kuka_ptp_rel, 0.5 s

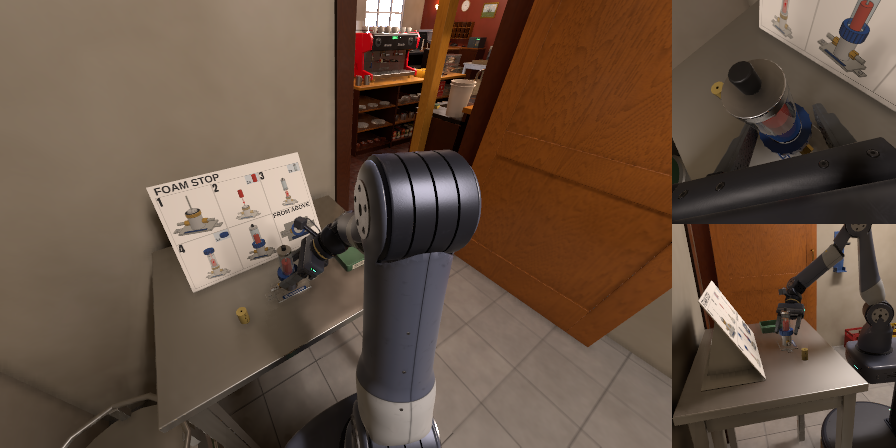R joints 16 22 107 -123 -60 -116, 465 52 64, 30 67 -68, 91 -41 0, 70. Torso joints 403. Camera 18 117 580, 70 -33 -63, -43 -91 0

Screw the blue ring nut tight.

PTP_REL {A1 -4.75, A2 15.77, A3 -25.25, A4 -19.96, A5 -32.02, A6 -18.04}
